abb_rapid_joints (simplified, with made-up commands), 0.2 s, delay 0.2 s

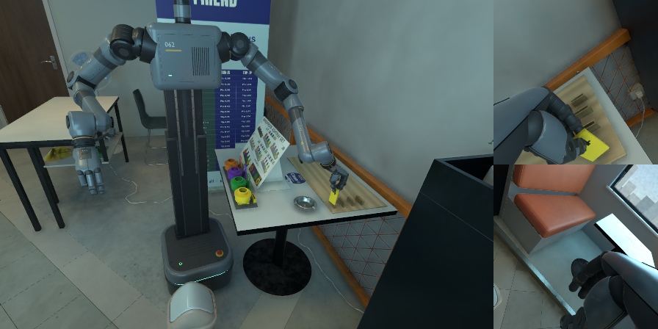R joints -37 47 -3 128 26 -46 18, 374 -369 990, -1 -2 -100, 100 9 -1, 34, tips 17 22 123, 26 72 125, 6 72 124, -13 40 67. L joints 18 54 -50 65 24 -65 120, 488 571 864, 1 1 -100, -3 -100 -1, 0, tips 17 -37 123, 24 -54 124, 6 -53 124, -13 -40 61. Torso joints 868. Base. Camera 1210 -183 1484, -81 34 -48, 37 93 5
T_ROB_R: MoveAbsJ [-36.9,46.9,-2.6,128.5,26.3,-46.3,18.1], v10, fine, tool0;
T_ROB_R: g_MoveTo 33.8;
T_ROB_R: Set_thumb [16.9,21.7,123.3];
T_ROB_R: Set_index [25.8,72.1,124.9];
T_ROB_R: Set_middle [5.6,71.9,124.3];
T_ROB_R: Set_ring [-13.1,40.3,66.7];
T_ROB_L: MoveAbsJ [17.6,53.9,-49.5,64.8,23.7,-64.9,120.0], v10, fine, tool0;
T_ROB_L: g_MoveTo 0.0;
T_ROB_L: Set_thumb [16.7,-37.5,123.0];
T_ROB_L: Set_index [24.1,-54.3,124.1];
T_ROB_L: Set_middle [5.6,-53.3,124.1];
T_ROB_L: Set_ring [-13.2,-40.1,60.5];
Set_torso [867.7];
Set_base [0.0,0.0,0.0];

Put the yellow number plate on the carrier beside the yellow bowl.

T_ROB_R: MoveAbsJ [-37.0,46.9,-2.6,128.5,26.4,-46.2,18.1], v10, fine, tool0;
T_ROB_R: g_MoveTo 34.5;
T_ROB_R: Set_thumb [17.1,21.5,123.5];
T_ROB_R: Set_index [25.9,72.6,124.8];
T_ROB_R: Set_ring [-13.3,40.3,66.8];
T_ROB_L: MoveAbsJ [13.0,58.1,-46.5,78.8,22.6,-72.7,123.4], v300, fine, tool0;
T_ROB_L: Set_thumb [17.4,-45.4,120.1];
T_ROB_L: Set_index [24.1,-49.3,122.3];
T_ROB_L: Set_middle [5.6,-50.1,122.0];
T_ROB_L: Set_ring [-13.2,-41.1,57.5];
